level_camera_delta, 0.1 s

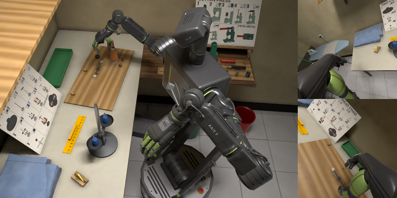R -246 1092 1342, 2 100 -1, -97 2 -25, 58, tips 15 10 124, 24 83 126, 6 84 126, -10 40 66, -21 39 60. L 49 864 549, 0 100 1, 89 0 45, 96, tips 15 12 123, 21 -106 124, 4 -106 125, -13 -107 122, -28 -104 102. Base. Camera 1311, 2 75 66, 100 -2 0

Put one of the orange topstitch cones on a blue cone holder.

R514520549501508500501t500500500i500500500m500500500r500500500l500500500 L500500500 B500500500
